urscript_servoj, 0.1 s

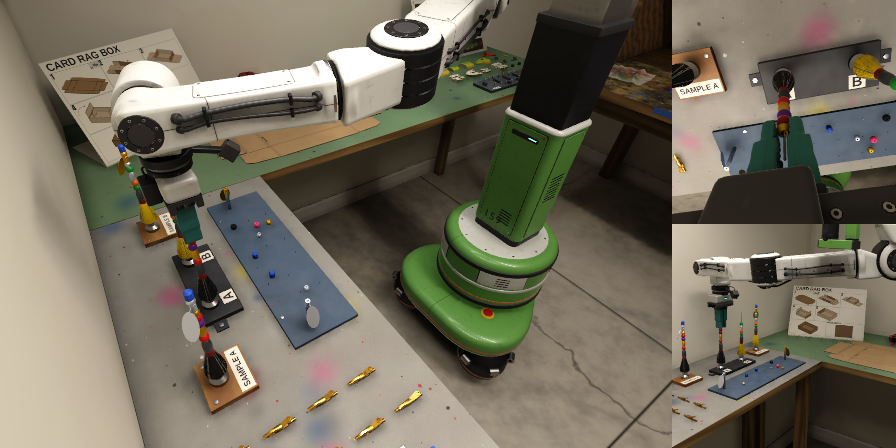R joints -33 83 88 51 -84 -87 -18, 964 42 1018, 0 0 -100, 0 -100 0, 11. Torso joints 509. Base. Camera 1029 573 1447, -42 -63 -65, -84 55 0
servoj([-0.5756, 1.4484, 1.5428, 0.8847, -1.4594, -1.5125, -0.3076])
rq_move(224)
set_torso([0.509])
set_base([0.000, 0.000, 0.0000])

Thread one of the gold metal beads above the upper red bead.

rq_move(189)
set_base([0.000, 0.000, 0.0001])
